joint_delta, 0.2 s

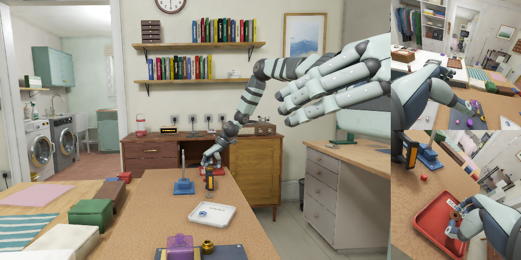R joints 140 72 -35 88 -25 -9 -59, 357 -547 10, 3 18 -98, 99 -13 0, 10, tips 13 24 90, 15 54 93, 5 38 53, -8 36 46. L joints 130 103 68 143 40 6 -8, 419 219 331, 29 -83 -48, -95 -30 -4, 81, tips 13 10 103, 18 -89 104, 3 -89 105, -11 -90 102. Torso joints 779. Base. Camera 593 450 338, -17 -98 -14, -99 17 -2

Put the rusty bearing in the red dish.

R476521538488517500484490t500505497i502489495m500500500r500500500 L500500500500500500500500 B500500500
